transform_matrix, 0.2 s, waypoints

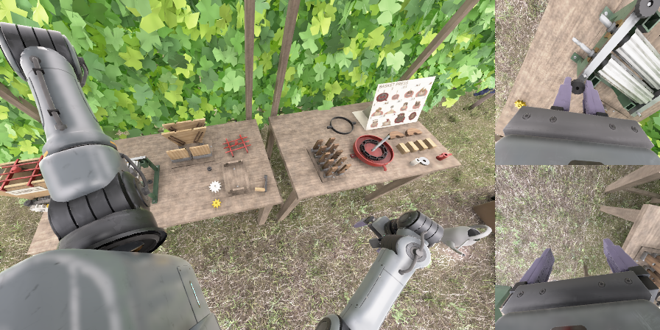R 628 -132 223, 0 0 -100, 0 100 0, 94. L -79 591 180, 0 0 -100, -8 100 0, 25. Base. Head 57 60. Camera 196 56 904, 27 42 -87, 84 -54 0
right matrix: -1.000 0.000 0.000 0.628 0.000 1.000 0.001 -0.132 0.000 0.001 -1.000 0.223; gripper: 0.094
left matrix: -0.997 -0.083 0.002 -0.079 -0.083 0.997 -0.001 0.591 -0.001 -0.002 -1.000 0.180; gripper: 0.025
base: 0.000 0.000 0.000
head: 0.999 1.051

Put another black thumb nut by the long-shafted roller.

right matrix: -1.000 0.000 0.000 0.628 0.000 1.000 0.000 -0.132 0.000 0.000 -1.000 0.224
left matrix: -0.989 -0.150 0.002 -0.092 -0.150 0.989 -0.002 0.603 -0.002 -0.002 -1.000 0.178; gripper: 0.000
head: 0.986 1.049
